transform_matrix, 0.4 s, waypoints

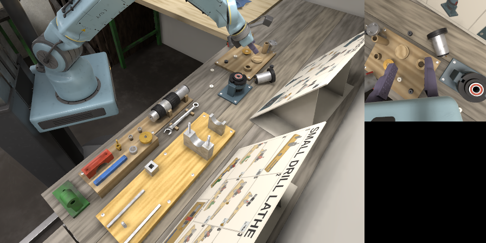R 721 -111 126, 64 -18 -75, -29 -96 -1, 53. Base. Camera 254 -739 636, 17 60 -78, 95 -30 -2
matrix: 0.716 -0.287 0.636 0.721 -0.219 -0.958 -0.185 -0.111 0.662 -0.007 -0.749 0.126; gripper: 0.053
base: 0.000 0.000 0.000

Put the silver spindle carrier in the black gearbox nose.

matrix: 0.750 -0.288 0.595 0.850 -0.232 -0.957 -0.171 -0.024 0.619 -0.010 -0.785 0.098
